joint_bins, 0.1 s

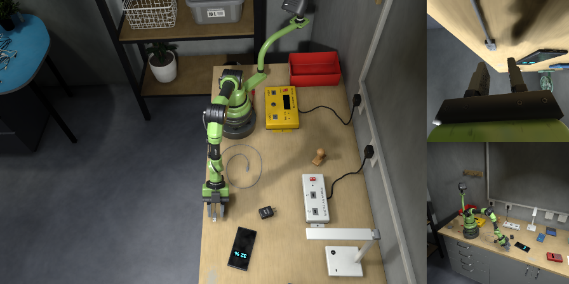R joints 55 64 97 161 26 171, 267 -360 50, 44 -49 -75, 67 74 -9, 34. Camera 731 -630 1265, -47 32 -82, 67 74 -10

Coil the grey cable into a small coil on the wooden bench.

128 130 126 130 127 127 92
